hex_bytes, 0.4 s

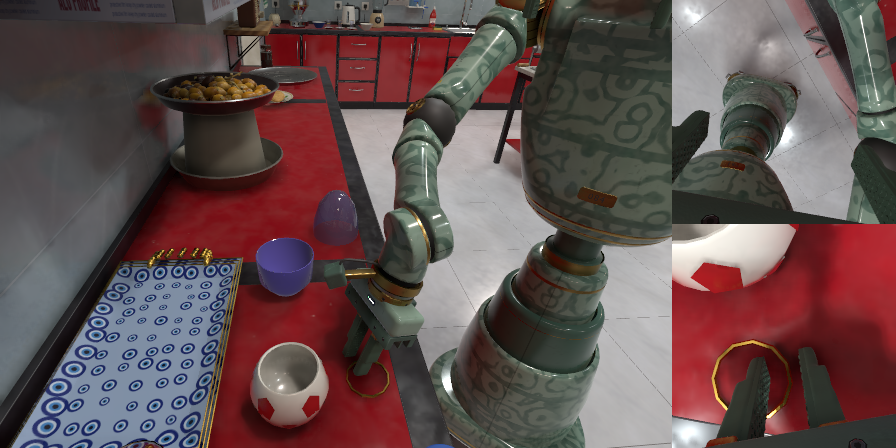R 45 460 353, -31 94 -15, -43 1 90, 24. L 269 20 455, 0 100 0, -77 0 64, 110. Camera 475, 2 55 84, 100 -3 0

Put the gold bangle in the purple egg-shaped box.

7FE7FE80D80C7FF825FFF7FC8007FF800800800000
